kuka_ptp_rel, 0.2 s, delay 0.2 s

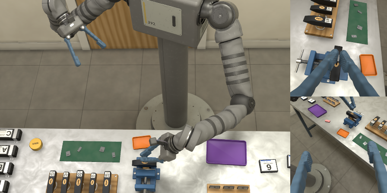R joints 21 41 22 142 -122 127 -58, 356 -215 328, 32 73 -60, 94 -33 10, 124. L joints 41 32 -27 93 -135 96 -66, 621 138 145, 27 -66 -71, -93 -37 0, 2. Camera 1155 525 1616, -46 -29 -84, -42 90 -8

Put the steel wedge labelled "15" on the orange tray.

L: PTP_REL {A1 -2.66, A2 -0.58, A3 -0.42, A4 3.88, A5 0.57, A6 1.60, A7 5.50}
L: GRIP(0.0)
